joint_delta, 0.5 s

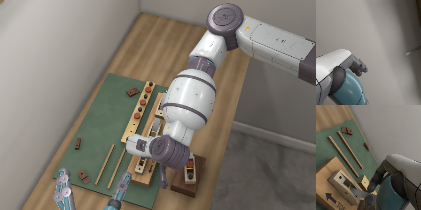R joints 97 26 -107 115 36 -101 78, 615 -56 99, 4 -52 -85, 100 8 0, 2, tips 25 42 134, 27 71 135, 9 56 79. L joints 18 30 11 131 68 -38 77, 610 221 428, 33 -93 17, -94 -34 1, 119, tips 22 14 152, 30 -130 154, 6 -130 154. Torso joints 533. Base. Camera 369 444 1130, 22 -54 -81, -92 -38 1

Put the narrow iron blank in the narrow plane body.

R477538512512480575531498t501509495i501492496m500500500 L498499499499500501499500 B500500500
